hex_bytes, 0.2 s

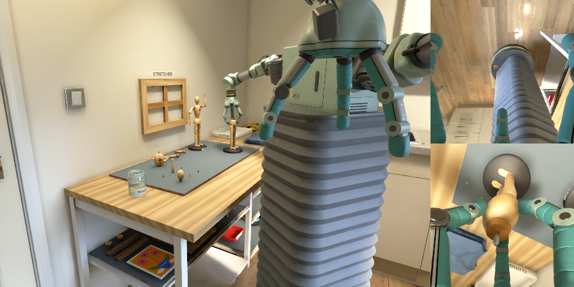R 108 278 1666, 8 100 -3, -84 8 54, 43, tips 0 -29 146, 25 14 146, -26 15 146. L 148 68 344, 1 100 0, -100 1 5, 142, tips 0 82 147, 71 -41 147, -71 -41 147. Base. Camera 475, 0 24 97, 100 0 0

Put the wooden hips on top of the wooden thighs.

7FA7FD7F8800800800ADE80079E81186C84181B79684181B800800800800800800000800800800800800800800800800800800800
